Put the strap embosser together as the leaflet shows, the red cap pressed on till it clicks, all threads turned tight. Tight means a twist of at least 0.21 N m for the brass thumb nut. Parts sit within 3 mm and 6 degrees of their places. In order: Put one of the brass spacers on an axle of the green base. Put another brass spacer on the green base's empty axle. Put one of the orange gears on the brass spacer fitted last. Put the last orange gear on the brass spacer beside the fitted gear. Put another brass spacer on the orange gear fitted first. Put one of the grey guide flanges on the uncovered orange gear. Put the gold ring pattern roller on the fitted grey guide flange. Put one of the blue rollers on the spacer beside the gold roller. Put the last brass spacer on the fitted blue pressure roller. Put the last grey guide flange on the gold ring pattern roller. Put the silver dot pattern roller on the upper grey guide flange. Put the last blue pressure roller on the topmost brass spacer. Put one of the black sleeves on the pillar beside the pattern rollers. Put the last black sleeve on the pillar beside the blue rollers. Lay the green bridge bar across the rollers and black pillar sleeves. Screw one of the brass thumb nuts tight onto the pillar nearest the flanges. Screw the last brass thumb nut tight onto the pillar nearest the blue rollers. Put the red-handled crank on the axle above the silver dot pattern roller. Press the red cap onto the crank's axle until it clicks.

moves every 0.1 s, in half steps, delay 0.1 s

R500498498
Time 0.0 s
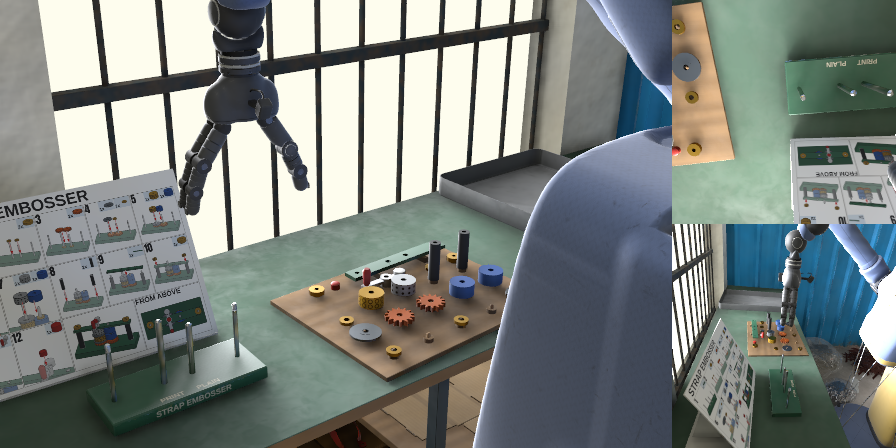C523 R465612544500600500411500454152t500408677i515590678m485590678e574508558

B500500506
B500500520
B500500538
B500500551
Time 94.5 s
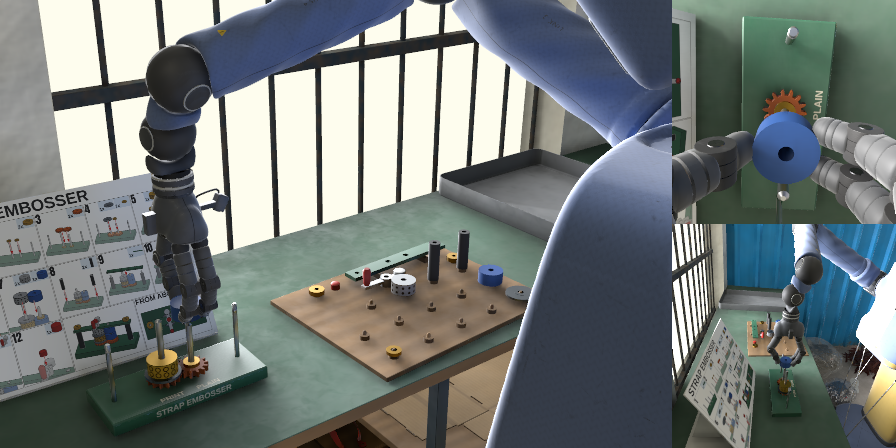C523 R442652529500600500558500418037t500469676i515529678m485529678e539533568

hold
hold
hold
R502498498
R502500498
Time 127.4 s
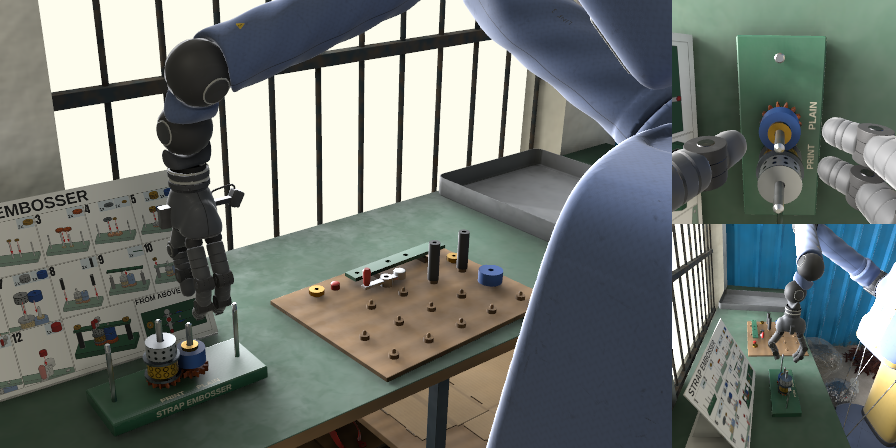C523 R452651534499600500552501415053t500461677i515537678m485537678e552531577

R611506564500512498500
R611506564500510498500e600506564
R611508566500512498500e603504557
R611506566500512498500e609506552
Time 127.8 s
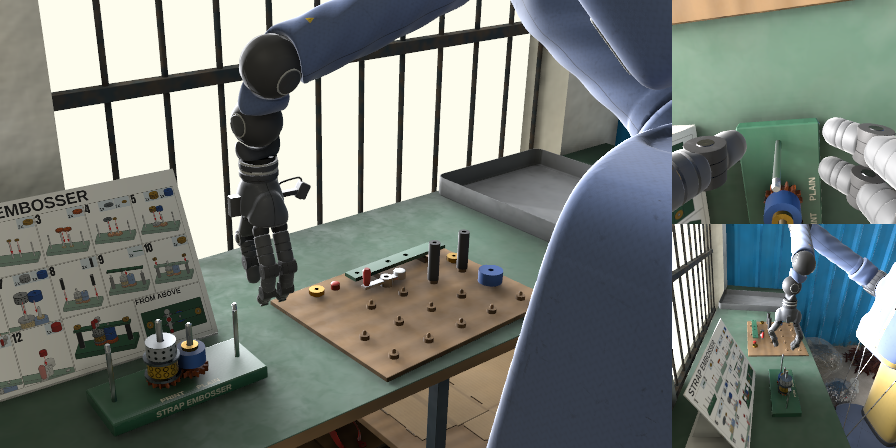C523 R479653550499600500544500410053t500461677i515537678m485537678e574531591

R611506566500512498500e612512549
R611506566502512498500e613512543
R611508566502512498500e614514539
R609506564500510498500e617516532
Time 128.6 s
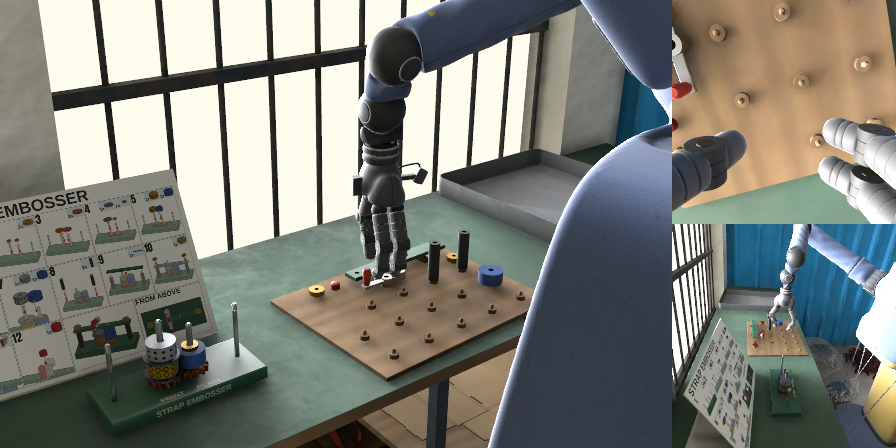C523 R523656577499600500529500404053t500461677i515537678m485537678e627537605

R609506564502512498500e623528505
R609506564500512498500e624532501
R609506564502510498500e621534495
R611506566502510498500e620540491
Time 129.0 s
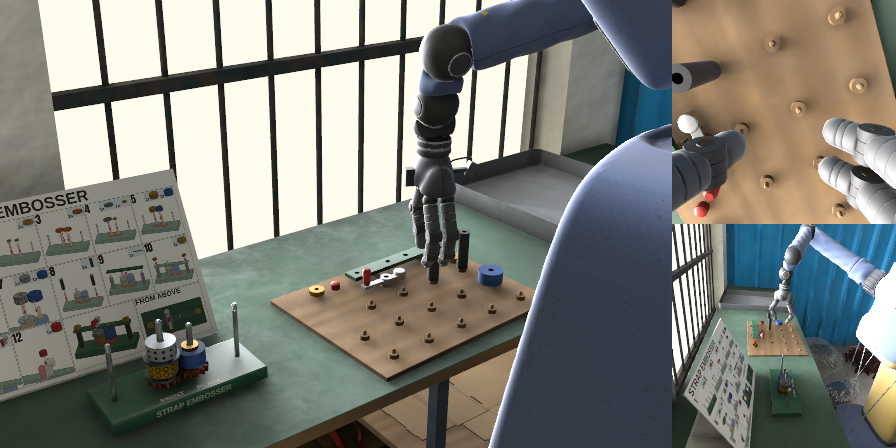C523 R547658592499600499520499402053t500461677i515537678m485537678e654544605

R609508564502512498500e617544486
R602518559502512498500e605548486
R586532552502510498500e583548488
R555540533
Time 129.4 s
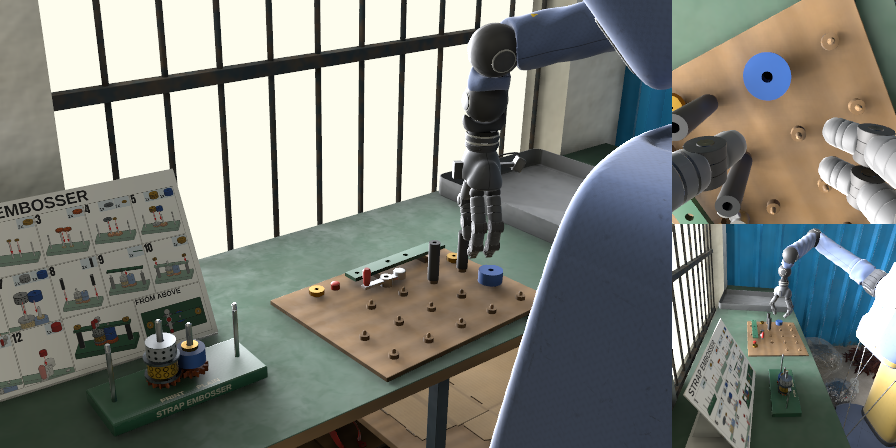C523 R569662605499600499512500401053t500461677i515537678m485537678e676553602

R522542512
R505526503
hold
hold
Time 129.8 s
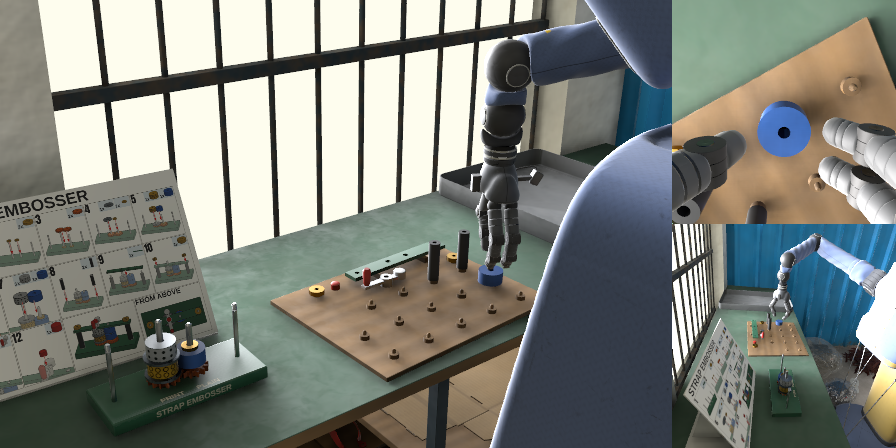C523 R574670609500600500511500401053t500461677i515537678m485537678e678557603

hold
hold
hold
R496496499
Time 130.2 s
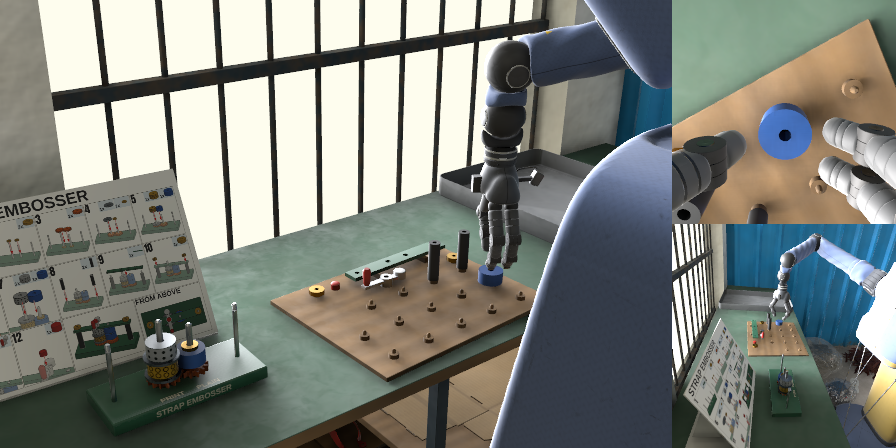C523 R574669609500600500511500401053t500461677i515537678m485537678e678557603

hold
hold
hold
R499522496
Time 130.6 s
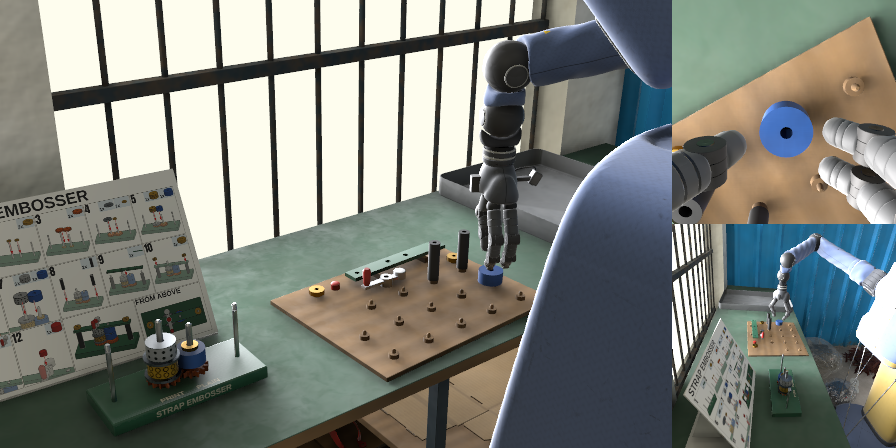C523 R574669609500600500511500401053t500461677i515537678m485537678e678557603

R499544496
R501548496
R499536496e499518506
R501518496e500508502
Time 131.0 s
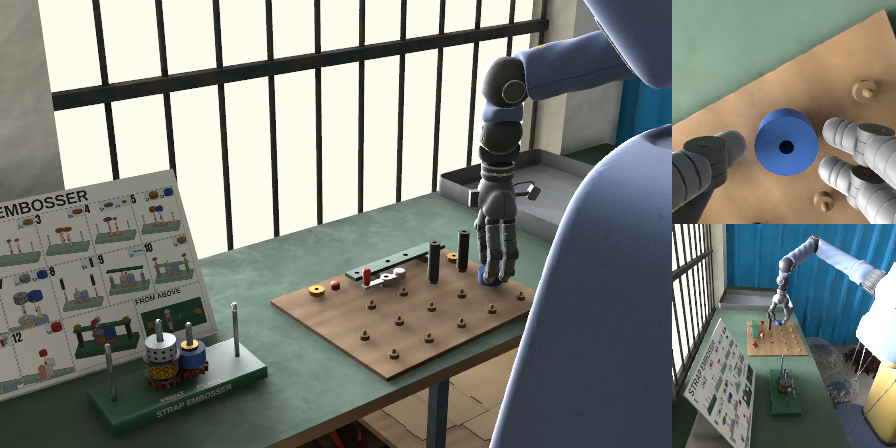C523 R574679609500600500511500401053t500461677i515537678m485537678e676561605

hold
hold
hold
Rt500505500i500495500m500496500
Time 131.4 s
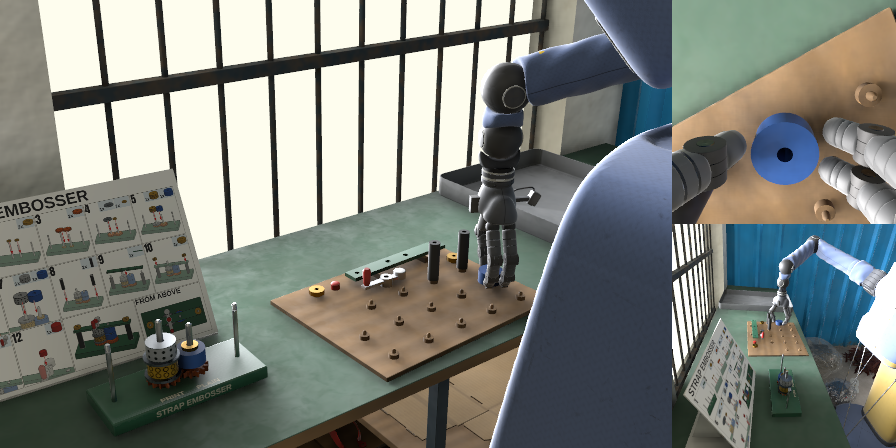C523 R574679609500600500511500401053t500461677i515537678m485537678e676560605

Rm500495500
Rt500506500i500494500m500495500
Rt500506500i500494500m500495500
Rt500506500i500494500m500495500
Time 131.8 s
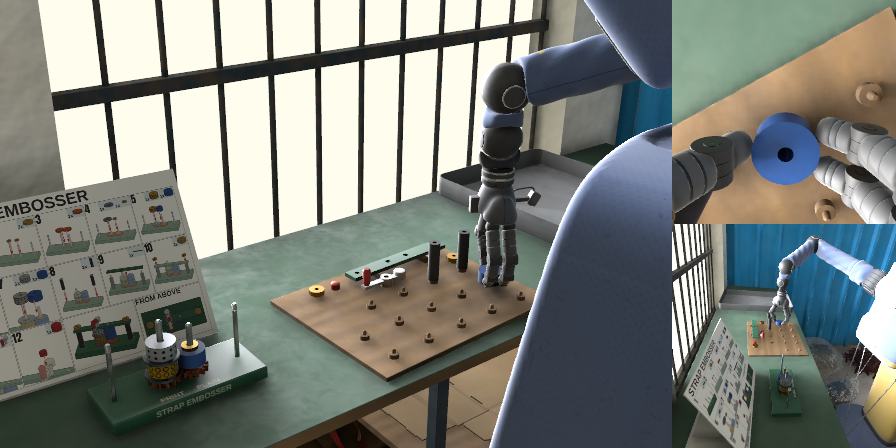C523 R574679609500600500511500401041t500467677i515531678m485532678e676560605

Rt500501500i500494500m500495500
Rt500502499i500498499m500499500
Rt500507498i500496498m500497499
Rt500512497i500494498m500495499
Rt500513496i500491498m500492498
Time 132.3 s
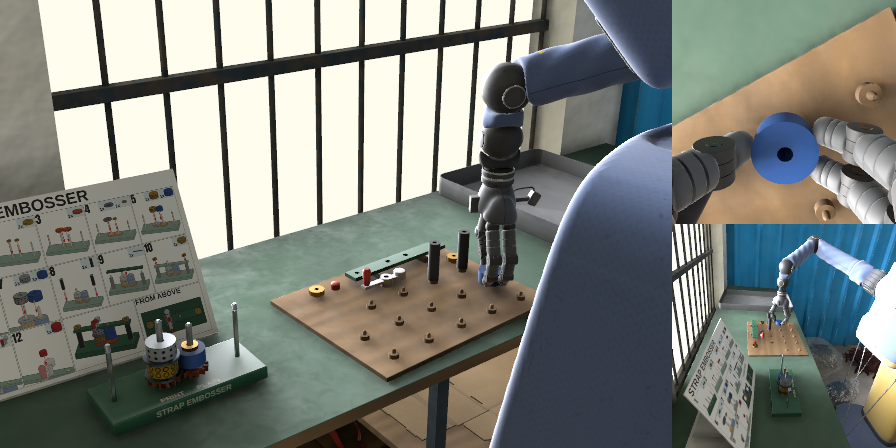C523 R574679609500600500511500401038t500469677i515530678m485530678e676560605

R500486498
R497472496i500490498
R495452495i500490497
R488436490t500511497m500491497
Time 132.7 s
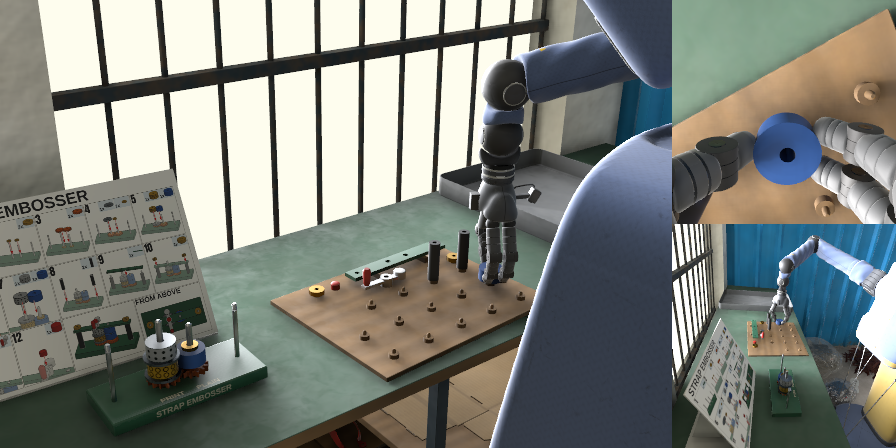C523 R574676609500600500511500401037t500470676i515530678m485530678e677559604

R468426477500496500500e479462496
R439422462500494500500e449446501
R413440446500492498500e416444509
R400466436500488498500e397454514
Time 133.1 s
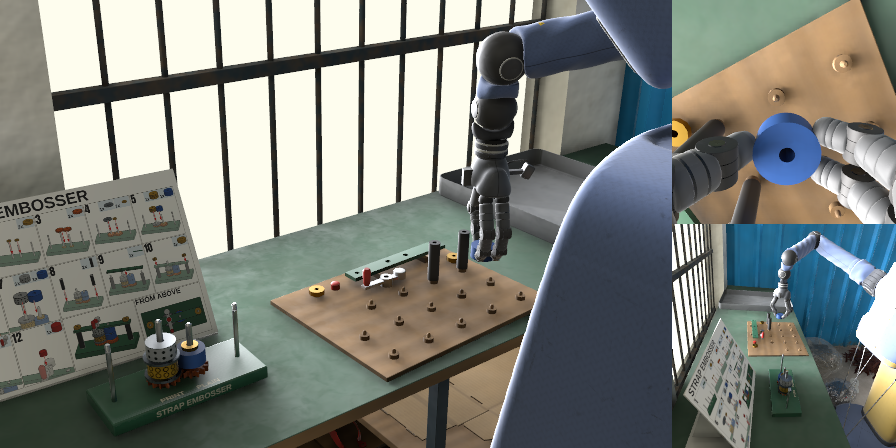C523 R565661603499600501514501401037t500470677i515529678m485530678e666548604

R393480433500488500500e389462513
R395482435498488500500e390468509
R395482433498488500500e387472505
R393482433498488502500e389476501
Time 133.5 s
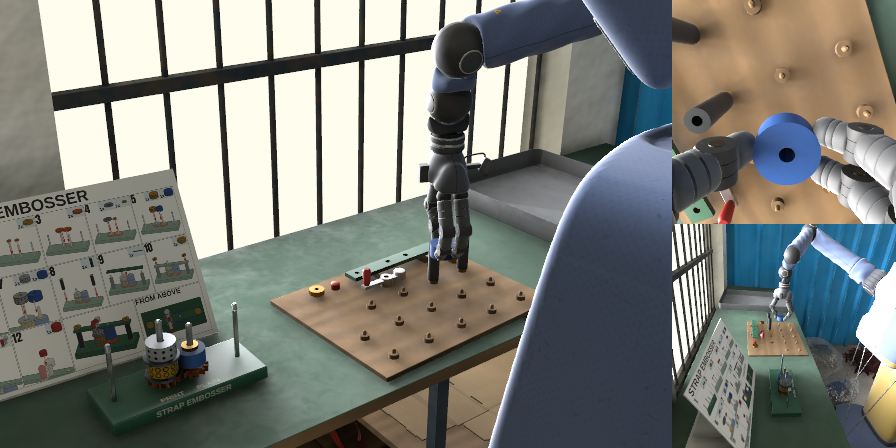C523 R540657588501600500524500403037t500470677i515529678m485530678e641539606

R393484431500488502500e386478498
R393484433500488502500e389480491
R393482433498488502500e390484485
R393482433498488502500e389486481
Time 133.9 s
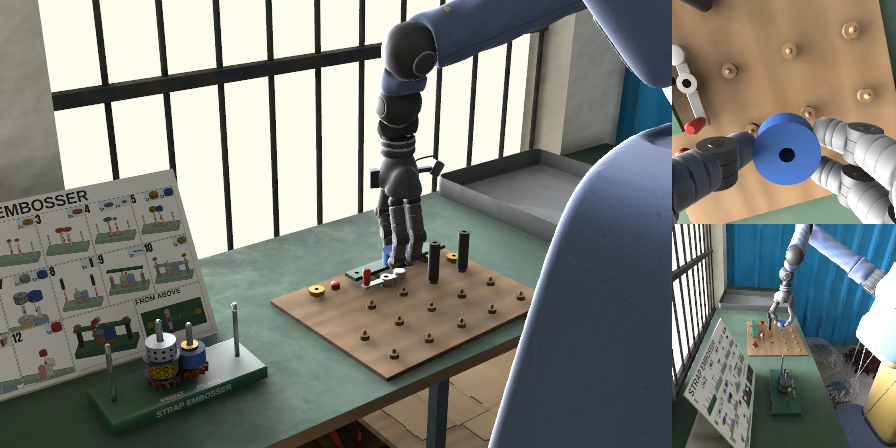C523 R520654576501600501531500405037t500470677i515529678m485530678e615533603

R393482433498488502500e393488478
R393482433500488502500e390490473
R393482433500488502500e393492468
R395484433500488502500e394494464
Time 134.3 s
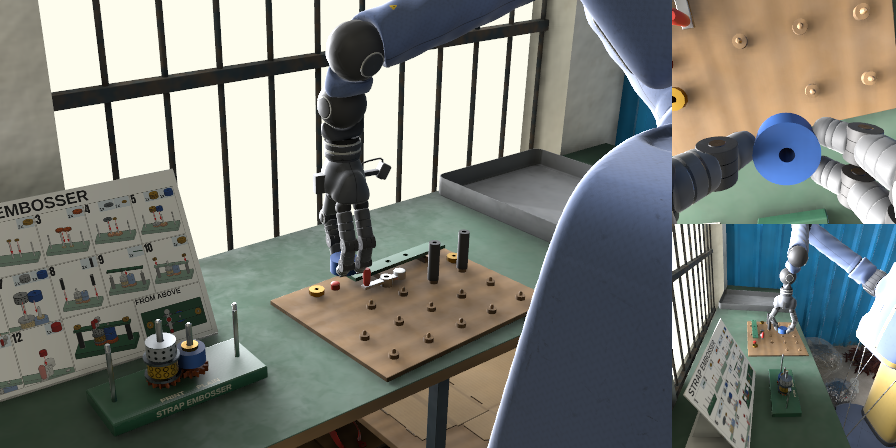C523 R497651562501600500540500408037t500470677i515529678m485530678e590530596

R395484433500488502500e395496457
R395482431500488502500e396496453
R393482431498488502500e400498448
R393482433500488502500e401500444
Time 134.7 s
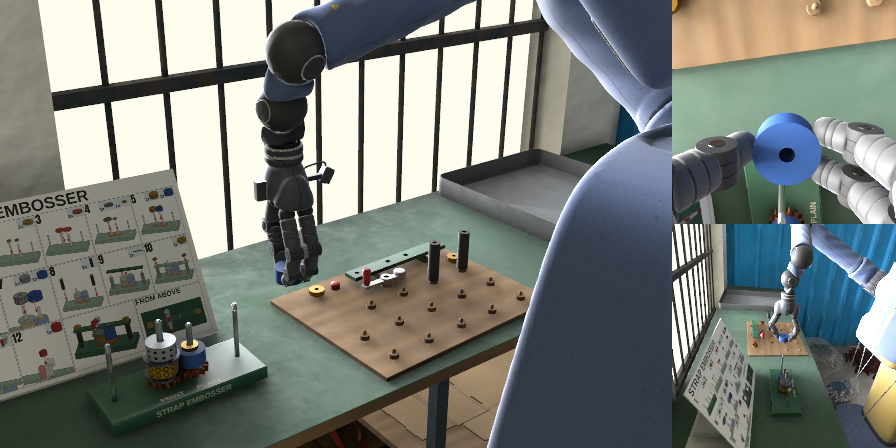C523 R471647547500600500548500412037t500470677i515529678m485530678e568528585

R393484433500488502500e402502438
R395486433500488502500e405502435
R404498438500490502500e410512439
R415514446500492502500e422522449
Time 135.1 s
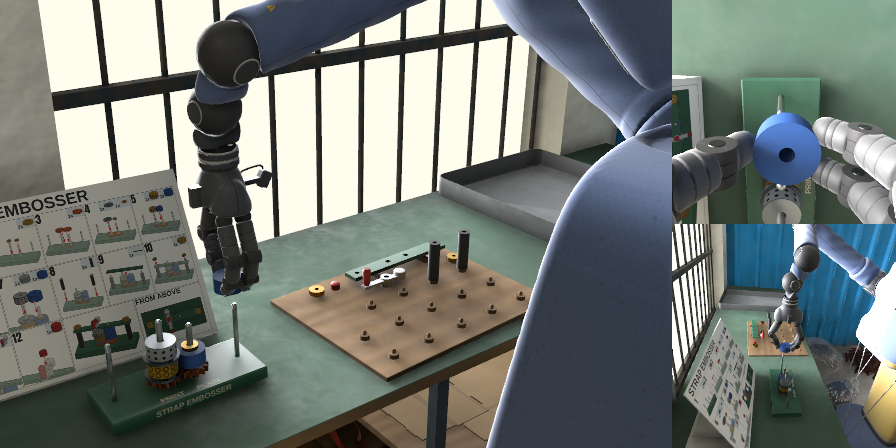C523 R451645535501600500555500416037t500470677i515529678m485530678e547528571

R447530465500494502500e446528471
R477536484e470528493
R497524496
hold
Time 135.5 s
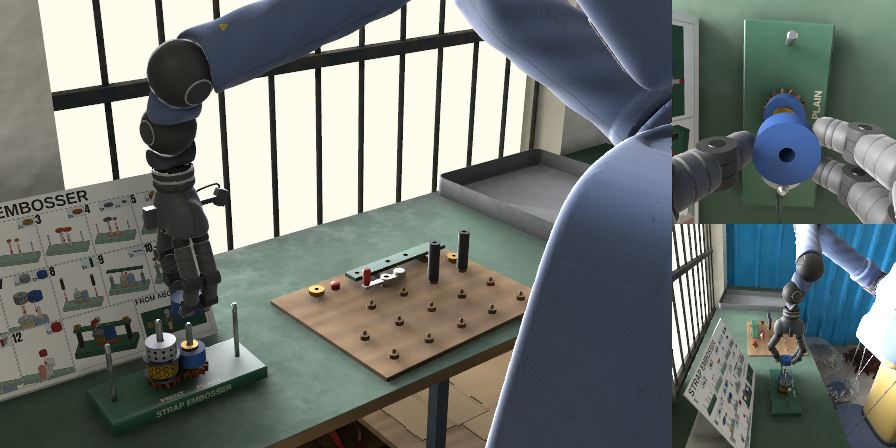C523 R442652529501600500558500418037t500470677i515529678m485530678e539532567

hold
hold
hold
hold
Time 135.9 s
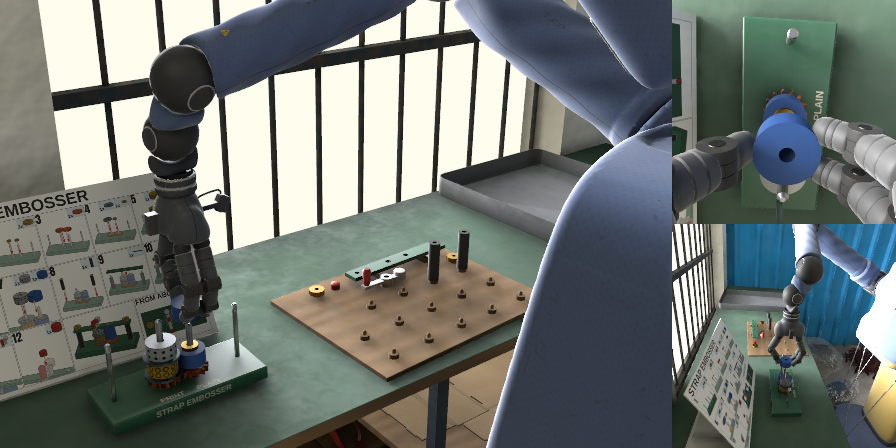C523 R442652529500600500558500418037t500470677i515529678m485530678e539532567

hold
R502500498
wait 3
R499508496
R499520496
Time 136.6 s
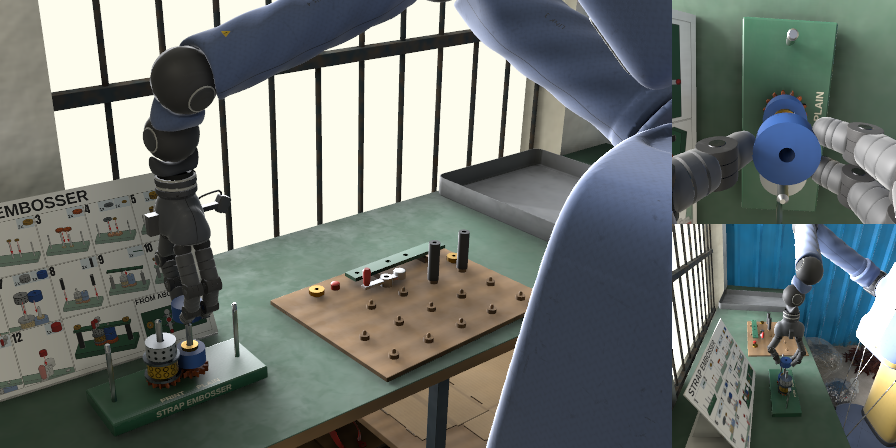C523 R442653529500600500558500418037t500470677i515529678m485530678e539533568

R499526496
R499524496
R501530496
R502534498
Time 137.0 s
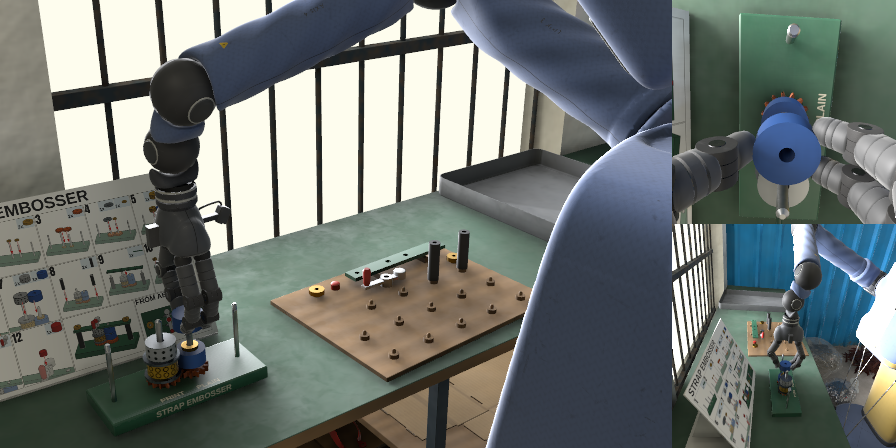C523 R442658529500600500558500418037t500470677i515529678m485530678e537537569

R500532498
R500522498
R499510496
hold
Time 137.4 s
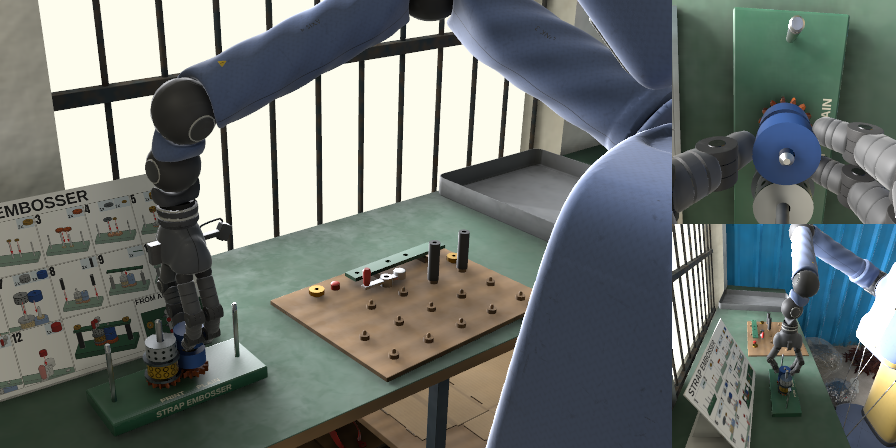C523 R442664529500600500558500418037t500470677i515529678m485530678e536540570

hold
hold
R502498498t500506499i500495499m500496499
R502496498t500499500i500499500m500499500
R500480498t500499500i500502500m500501500
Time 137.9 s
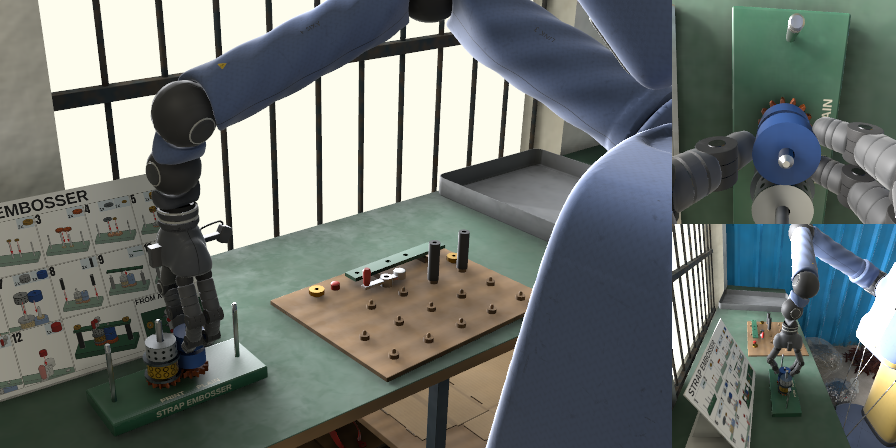C523 R442664529500600500558500418038t500469677i515529678m485530678e536540570

R502462500t500498500i500503500m500503500e509478494
R521452515t500497500i500504500m500504500e530468507
R547452534m500504500
R573468558t500497500i500503500m500502500
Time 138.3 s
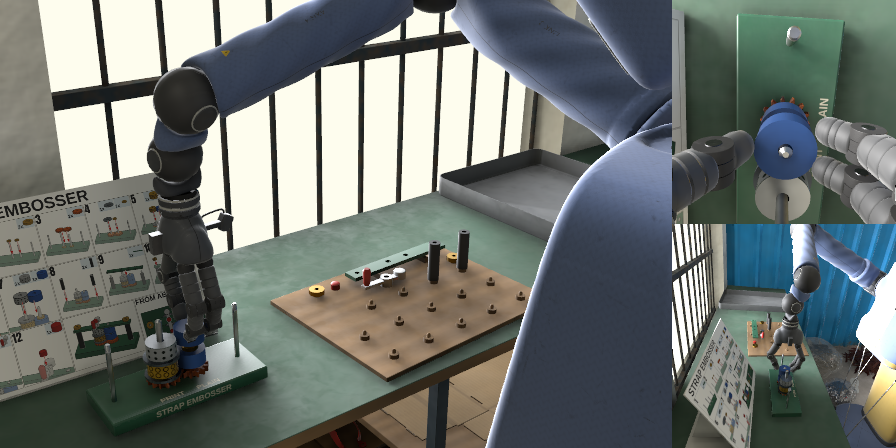C523 R447656532500600501558501418046t500465677i515533678m485534678e543534572

R592488571
R601498578e595494565
R601500576e597492558
R599500576e599496556
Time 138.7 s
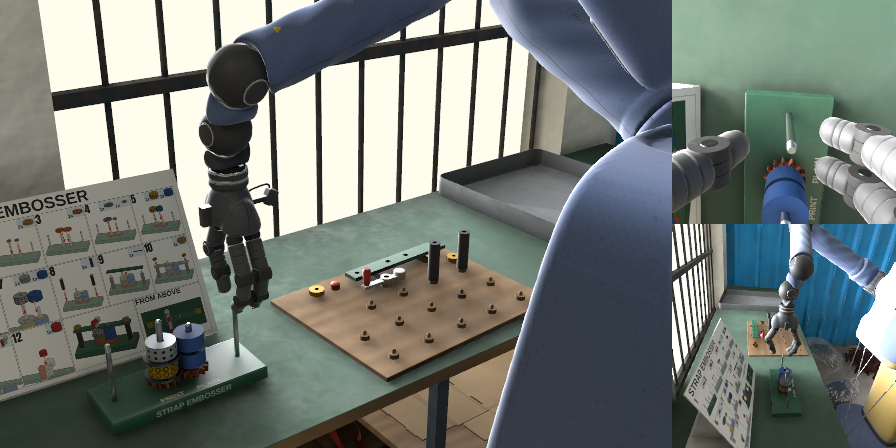C523 R464655546499600500558501418049t500464677i515535678m485535678e563531585

R601498576e601500553
R599498576e602500547
R599500576e603502541
R599500576e604506537
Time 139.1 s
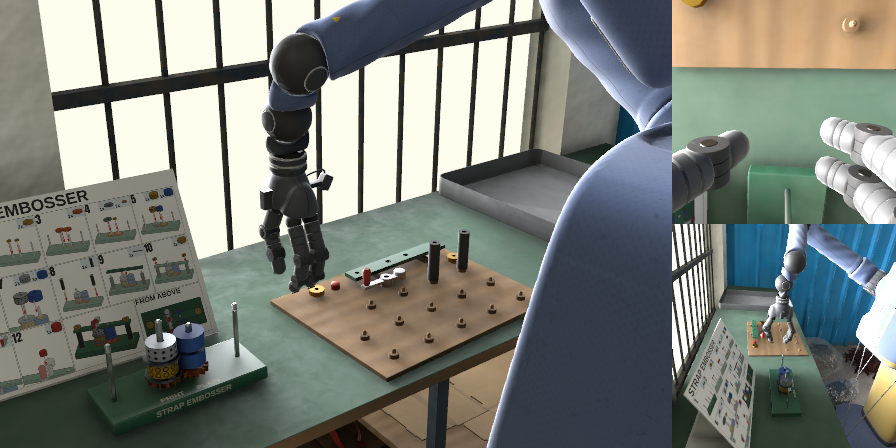C523 R488655565499600500558501418049t500464677i515535678m485535678e586531596

R599498576e607506532
R599496576500502498500e606508528
R599498576e608510524
R599498576e609512520
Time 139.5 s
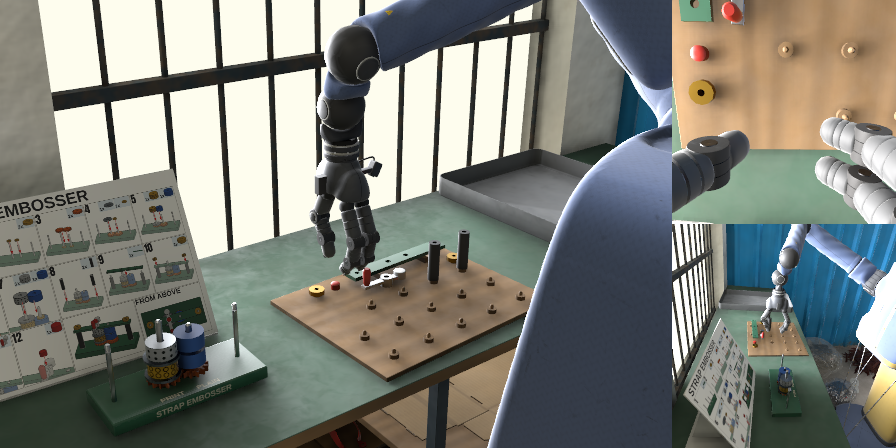C523 R509655582499600500557500418049t500464677i515535678m485535678e611532602

R599500576e606514516
R601498576e606516512
R599498576e603518506
R594498573e598520503
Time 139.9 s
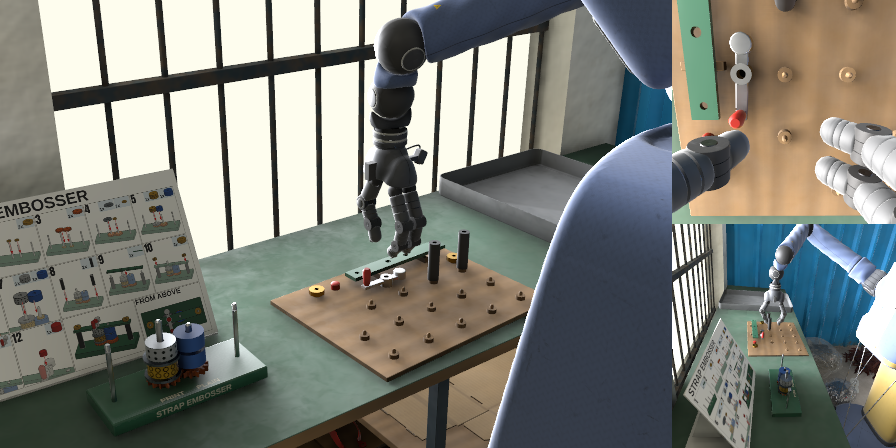C523 R531656599499600500557500418049t500464677i515535678m485535678e634535604

R585498566e586520501
R568496551e565516499
R547498534e542512499
R521496517
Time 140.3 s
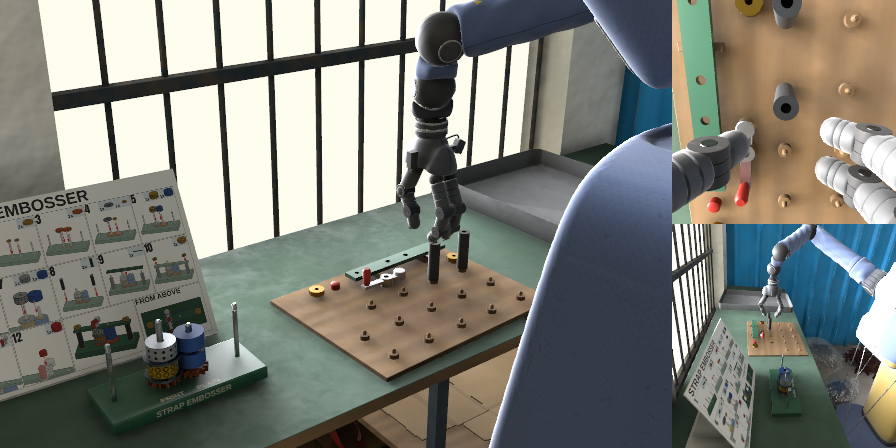C523 R545656611499600499557500418049t500464677i515535678m485535678e650538604

hold
R499498496
hold
R501500496t500505499i500495499m500496500
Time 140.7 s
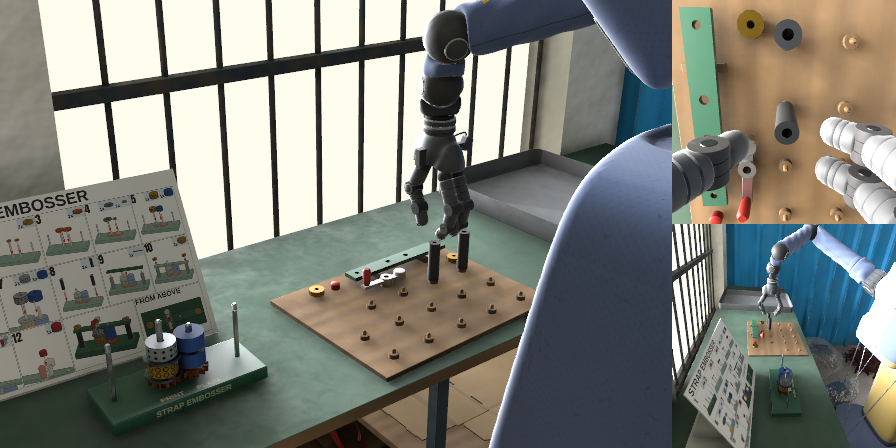C523 R546656612500600500557500418049t500464677i515535678m485535678e650538604

R499518496t500512499i500488499m500489500
R499538496t500504499i500497500m500498500
R500550498t500502500i500499500m500498500
R500550498t500501500i500500501m500499500e492526514
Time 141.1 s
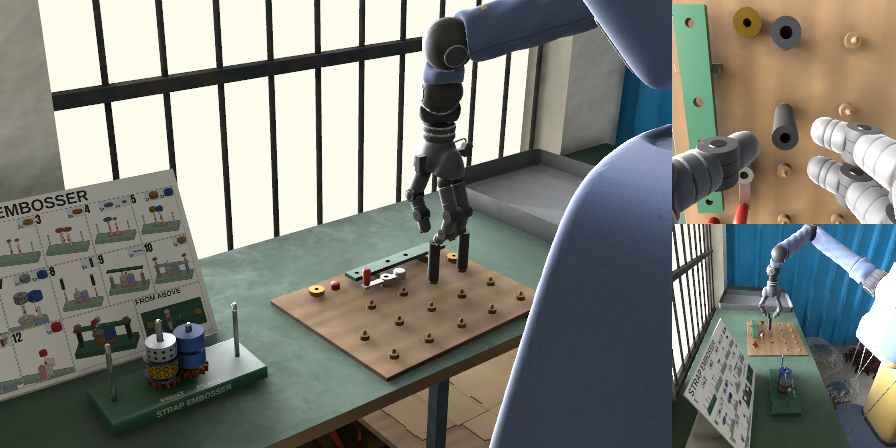C523 R546663612500600500557500418037t500470676i515529678m485529678e649542606

R500540498t500505499i500496499m500495499e493520509
R499526496t500502500i500497500m500497500
R499512496m500499500
Rt500504499i500496499m500497499
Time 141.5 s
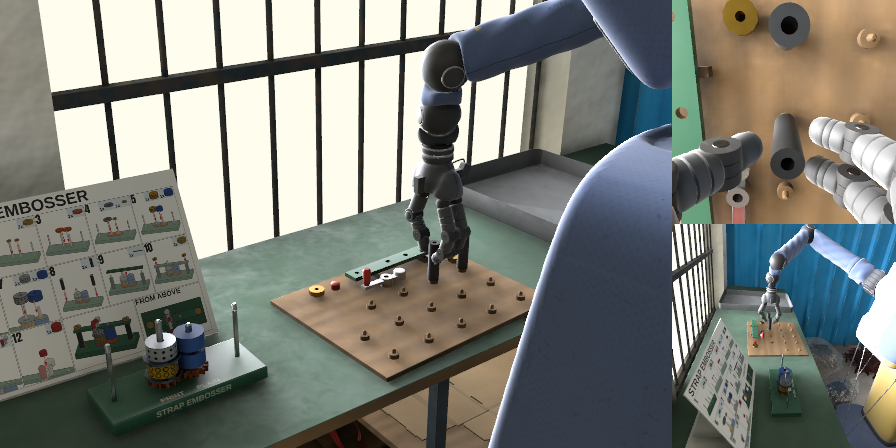C523 R546670612500600500557500418030t500473676i515526678m485526678e647545607

Rt500500501i500499500m500499500
Rt500504499i500497499m500497499
Rt500500501i500499501m500499501
Rt500502499i500499500m500499500
Rt500499501i500500501m500500501
R500494498t500502500i500498500m500499500
Rt500498500i500501500m500501500
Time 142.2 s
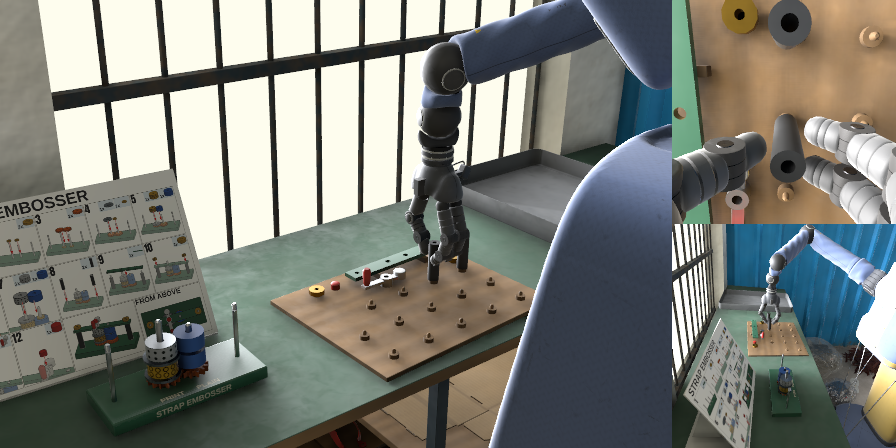C523 R546670612500600500557500418026t500476676i515524678m485524678e647545607

Rt500499500i500499500m500499500
R499498496i500501500
hold
Rt500504500i500495500m500496500
Ri500495500m500496500
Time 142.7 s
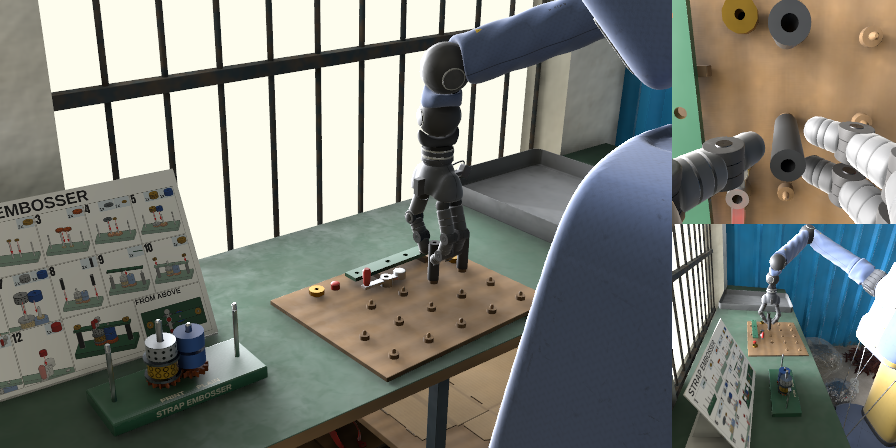C523 R546670612500600500557500418026t500475676i515524678m485523678e647545607

Rt500504500m500496500
Rt500504500i500495500m500496500
Rt500504500i500495500m500496500
Rt500504500i500495500m500496500
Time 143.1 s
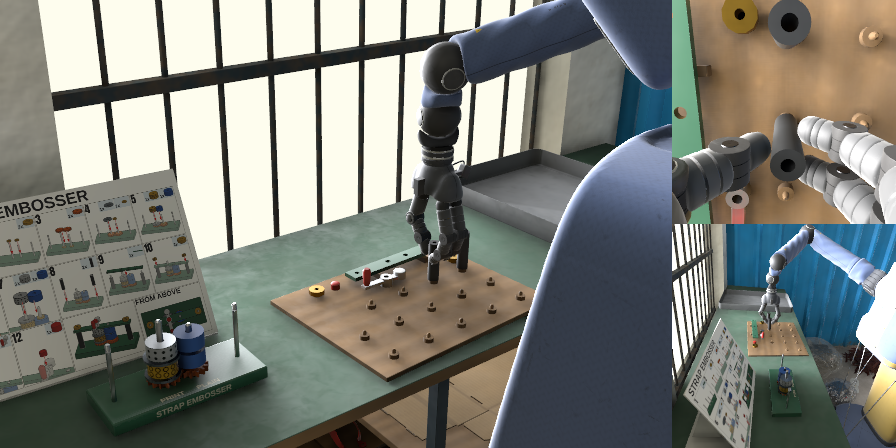C523 R546670612500600500557500418014t500481676i515517678m485517678e647545607

Rt500499500i500499500m500495500
Rt500499500i500499500m500499500
Rt500503499i500497499m500499499
Rt500508497i500495498m500498498
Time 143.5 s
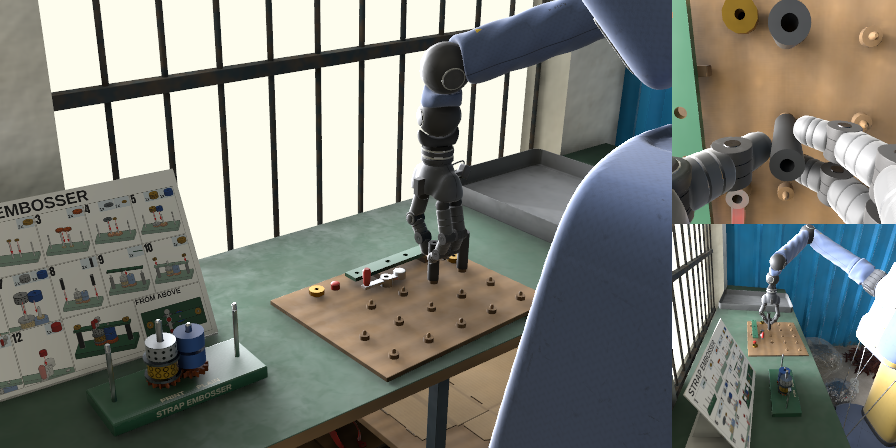C523 R546670612500600500557500418013t500480677i515516678m485515678e647545607

R500490498t500506498i500496499m500498499
R500478498
R493462493
R483448485i500496498
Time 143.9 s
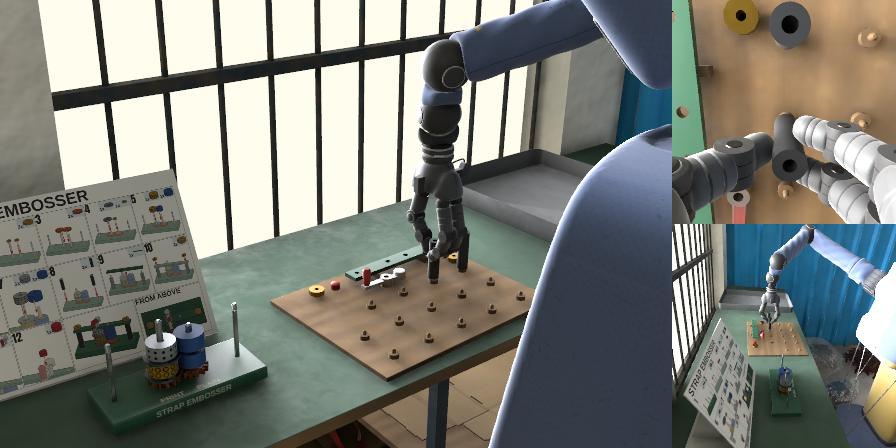C523 R546666611500600500557500418011t500482676i515516678m485515678e648543606

R462446466i500495498m500497499e468470491
R431456443e434466493
R406466427e408470496
R397472421e397474494
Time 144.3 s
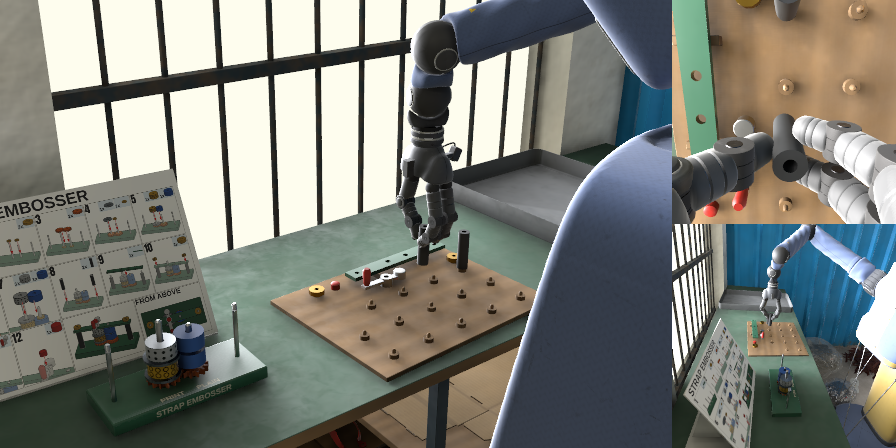C523 R535657603500600500557500418011t500482676i515515678m485515678e635536604

R396472417t500505498i500495498e395478490
R398472416m500497499e396480488
R396472417t500506498i500494498e396482484
R398472418e397484477
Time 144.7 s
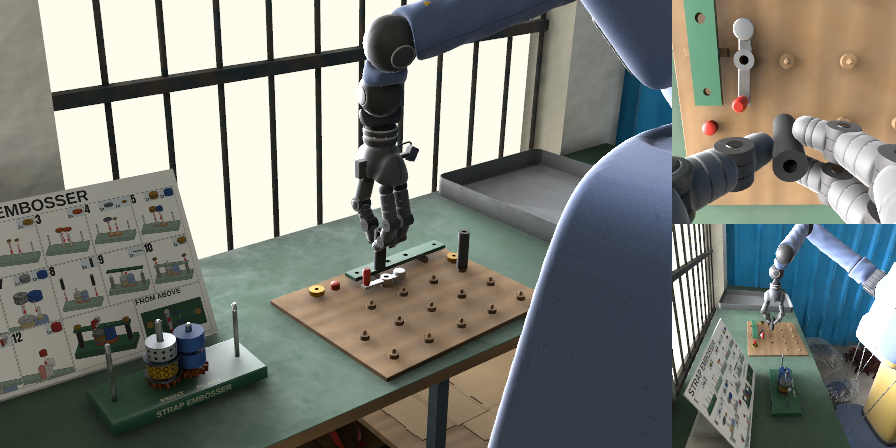C523 R511651584501600500557500418010t500482676i515515678m485515678e612530601

R396472419e398486473
R398472418e399488469
R398472418e398490465
R398472418e398492461
